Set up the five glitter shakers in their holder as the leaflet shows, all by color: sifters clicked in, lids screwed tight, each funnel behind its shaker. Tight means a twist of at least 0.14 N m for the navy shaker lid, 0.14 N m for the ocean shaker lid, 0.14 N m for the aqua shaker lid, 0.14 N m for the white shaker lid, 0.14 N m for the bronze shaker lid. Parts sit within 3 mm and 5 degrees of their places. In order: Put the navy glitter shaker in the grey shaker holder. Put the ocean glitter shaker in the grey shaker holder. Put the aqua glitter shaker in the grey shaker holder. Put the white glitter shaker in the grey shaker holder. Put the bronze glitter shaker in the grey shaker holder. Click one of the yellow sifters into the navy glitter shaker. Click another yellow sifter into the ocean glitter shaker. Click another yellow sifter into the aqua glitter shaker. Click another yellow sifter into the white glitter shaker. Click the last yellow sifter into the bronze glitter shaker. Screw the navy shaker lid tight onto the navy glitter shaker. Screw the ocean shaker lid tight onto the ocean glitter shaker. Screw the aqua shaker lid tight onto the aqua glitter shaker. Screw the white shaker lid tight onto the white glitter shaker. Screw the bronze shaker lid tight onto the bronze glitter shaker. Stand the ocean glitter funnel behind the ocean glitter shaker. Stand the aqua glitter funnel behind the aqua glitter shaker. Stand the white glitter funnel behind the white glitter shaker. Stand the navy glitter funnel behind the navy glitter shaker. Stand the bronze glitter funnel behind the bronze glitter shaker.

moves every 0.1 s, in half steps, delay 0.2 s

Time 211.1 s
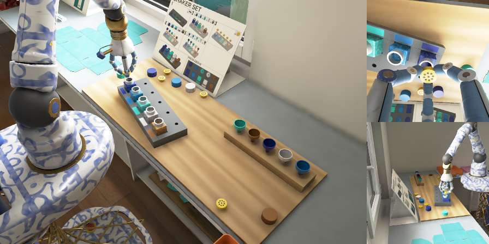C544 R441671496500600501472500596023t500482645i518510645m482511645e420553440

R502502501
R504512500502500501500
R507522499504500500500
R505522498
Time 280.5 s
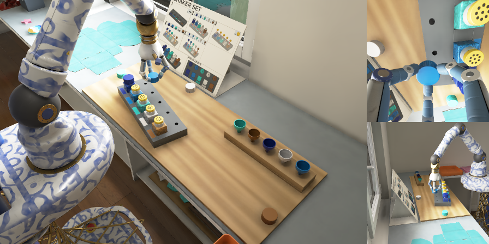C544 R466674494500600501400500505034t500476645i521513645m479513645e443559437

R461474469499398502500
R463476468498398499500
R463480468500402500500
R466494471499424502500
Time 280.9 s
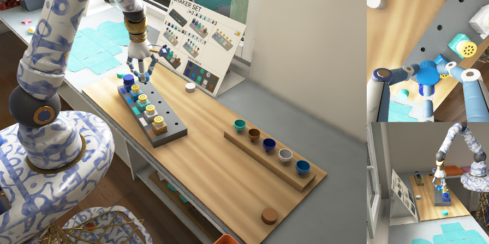C544 R458668487500600501425500434034t500476645i521513645m479513645e443553428

R473510476499452502500
R484512487499478502500
Ri468479477m533482478
hold
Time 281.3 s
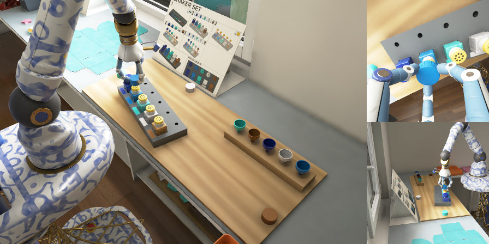C544 R451668481500600500466500406034t500476645i521513645m479513645e443550422

R502500501500500500500
hold
R500502500
R498510499498494499500
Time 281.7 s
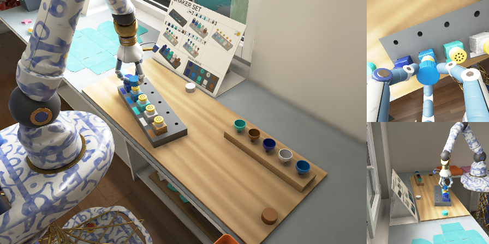C544 R451668481499600500467500406034t500476645i522513645m479513645e443550422

R497520501496488500500e519514512
R499522502e523518512
R500522500e519514508
R498518499e510510506
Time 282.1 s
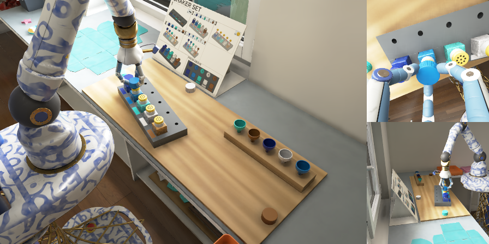C544 R451671481499600498472498404034t500476645i522513645m479513645e445552423

R500516500e506508507
R500514500e504506506
R500510500501504498500
R500506500501526498500
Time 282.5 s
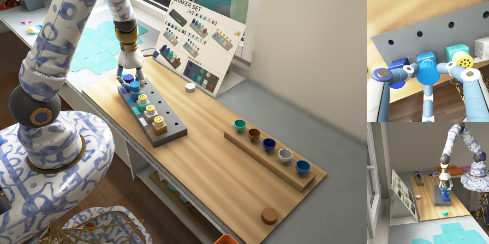C544 R451675481499600498472498404034t500476645i522513645m479513645e448555425

R500504500500554500500
R500504500500582500500
R502504501500602500500
R502504501500610500500t500525487i467480476m531480478
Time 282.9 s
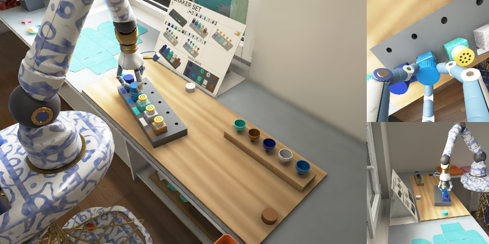C544 R451676481500600499447499415034t500476645i522513645m479514645e446554426

R502506501500612500500
R502504501500612500500
R502504501500610500500
R502506501500610500500
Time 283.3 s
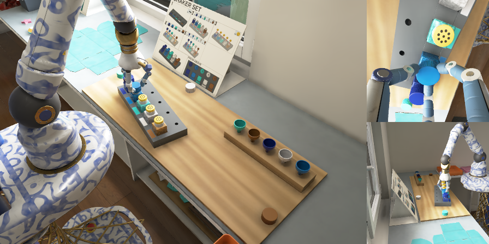C544 R451676481500600499402499480034t500476645i522513645m479513645e441553429

R502504501500612500500
R502504501500612500500
R502506501500610500500
R502506501500610500500
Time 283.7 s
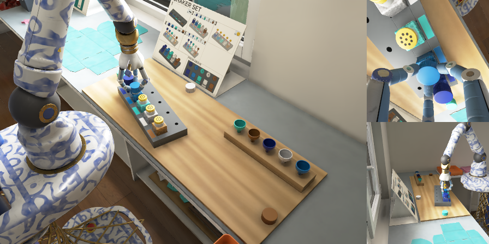C544 R451676481500600499418500558034t500476645i522512645m480513645e435551431

R503504499500612500500
R503504499500612500500
R503506499500610500500
R502506501498610499500i466481476m530480479
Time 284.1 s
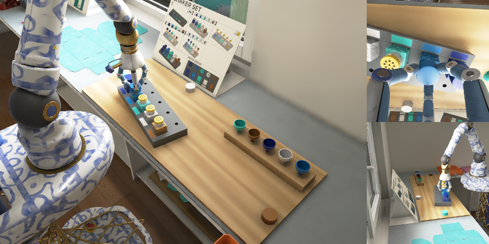C544 R451676481500600500486500599034t500475645i522512645m480513645e429551434

R500506500498612499500e465504522
R500506500501612498500
R501506498501610498500
R503504499500610500500
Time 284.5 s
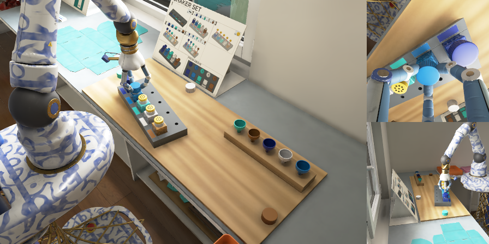C544 R451676481500600499563501578033t500475645i522512645m479513645e423551437

R502506501500612500500
R500506500499612497500
R500506500499610497500
R500506500500610500500
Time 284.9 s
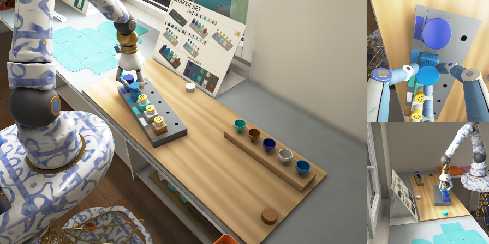C544 R451676481500600499600500507033t500475645i522512645m479512645e417552440

R500506500500612500500
R500506500498612499500
R500506500498610499500
R500506500499610497500
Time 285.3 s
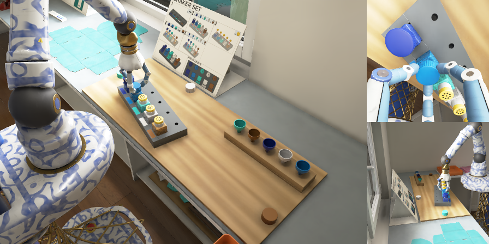C544 R451676481499600499573500432033t500475645i522512645m479512645e411554443

R500506500499612497500e458524524
R500506500500612500500
R500506500500610500500e458530528
R502506501498610499500
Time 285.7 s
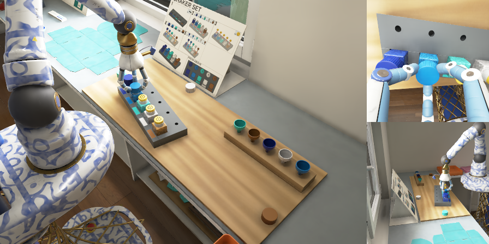C544 R450676481500600499501499400033t500475645i522512645m479512645e403557447

R501506503498608499500t500526486i468481478
R502506501500594500500
R502506501500572500500
R500506500498542499500
